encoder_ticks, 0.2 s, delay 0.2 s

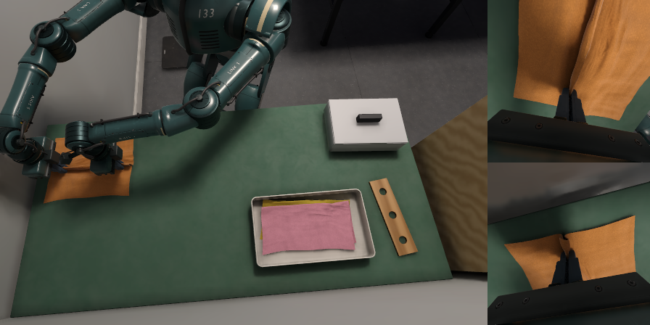R joints 91 17 -94 37 -86 88 -100, 640 -214 13, 0 0 -100, -86 -51 0, 2. L joints 89 -7 -88 46 88 -90 -5, 551 -58 13, 0 0 -100, -85 -53 0, 2. Torso joints 250. Base. Camera 625 428 798, -30 -16 -94, -44 90 -1
3081,2240,979,2472,1066,3055,908,2,3058,1965,1044,2566,3050,1020,1988,2,250,0,0,2048

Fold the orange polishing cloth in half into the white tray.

3085,2244,980,2479,1066,3059,911,0,3061,1963,1047,2565,3051,1015,1988,0,250,0,0,2048
